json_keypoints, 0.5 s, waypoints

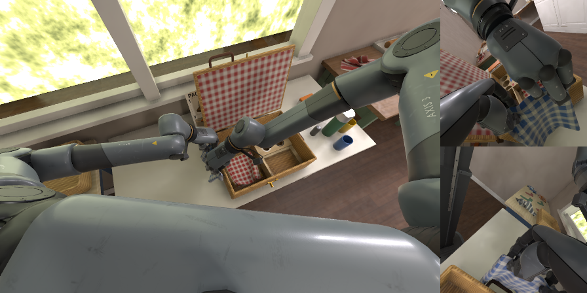R 323 34 991, 0 0 -100, -46 89 0, 0, tips 17 41 123, 24 57 125, 6 56 124, -14 43 56. L 407 81 989, -1 0 -100, -47 88 0, 0, tips 17 -41 122, 24 -56 125, 6 -55 123, -14 -43 56. Base. Head 6 63. Camera 113 7 1600, 45 5 -89, 10 -99 0
{"right": {"points": [323.0, 34.1, 1110.9, 327.9, 25.4, 990.9, 318.6, 43.1, 990.9], "thumb": [16.7, 40.8, 122.5], "index": [24.4, 57.0, 124.8], "middle": [5.6, 56.2, 124.0], "ring": [-13.6, 42.7, 56.0]}, "left": {"points": [408.4, 81.8, 1109.3, 402.4, 90.2, 989.3, 411.9, 72.6, 989.3], "thumb": [17.0, -41.2, 121.8], "index": [24.3, -56.1, 125.1], "middle": [5.6, -54.9, 123.3], "ring": [-13.5, -42.7, 56.3]}, "base": [0.0, 0.0, 0.000], "head": [0.101, 1.098]}

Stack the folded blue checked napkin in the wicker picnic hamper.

{"right": {"points": [353.2, -68.7, 1063.7, 353.6, -70.3, 943.3, 344.3, -52.6, 944.7], "thumb": [21.8, 71.0, 107.1], "index": [23.5, 39.5, 117.5], "middle": [5.6, 40.6, 115.8], "ring": [-13.5, 42.7, 56.0]}, "left": {"points": [439.3, -18.1, 1062.1, 429.2, -1.8, 943.2, 438.7, -19.3, 941.7], "thumb": [21.6, -69.1, 107.8], "index": [22.3, -37.3, 116.8], "middle": [5.6, -41.0, 115.5], "ring": [-13.4, -42.3, 56.9]}, "head": [0.100, 1.098]}
